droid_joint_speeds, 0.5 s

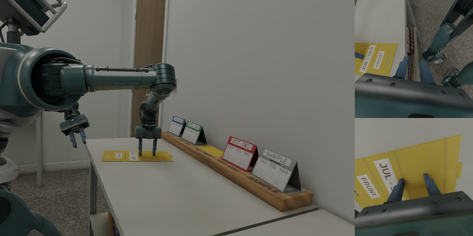R joints 98 40 -119 97 -87 64 5, 475 -205 14, 1 1 -100, 76 -65 0, 50. L joints 55 45 -81 129 -95 50 -68, 264 -5 54, -20 -71 -68, -69 60 -42, 30. Torso joints 347. Base. Camera -307 -921 340, 80 58 -15, 59 -80 7

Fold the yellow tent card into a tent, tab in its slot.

[0.05, 0.02, -0.05, 0.47, -0.20, -0.02, 0.48, 0.54, 0.00, 0.00, 0.00, 0.00, 0.00, 0.00, 0.00, 0.73, 0.000, 0.000, 0.000, 0.000]
